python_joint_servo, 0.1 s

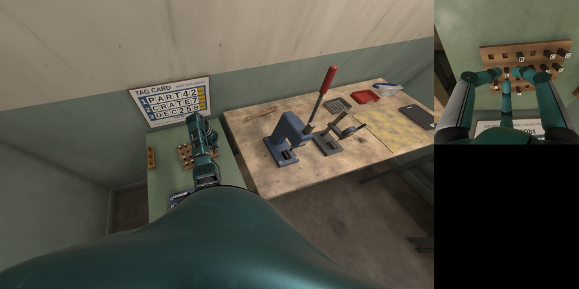R joints -20 33 69 -34 -110 -79, 535 117 91, 3 10 -99, 0 99 10, 20, tips 0 -18 152, 16 9 153, -16 9 153. Torso joints 792. Base. Camera 100 9 823, 53 7 -84, 12 -99 0
arm.servo_j([-0.349, 0.571, 1.207, -0.602, -1.915, -1.380])
arm.gripper.move(0.020)
arm.move_thumb(0.000, -0.018, 0.152)
arm.move_index(0.016, 0.009, 0.153)
arm.move_middle(-0.016, 0.009, 0.153)
torso.move(0.792)
base.move(0.000, 0.000, 0.000)

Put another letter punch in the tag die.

arm.servo_j([-0.313, 0.679, 0.994, -0.551, -1.904, -1.176])
arm.gripper.move(0.021)
arm.move_index(0.015, 0.009, 0.153)
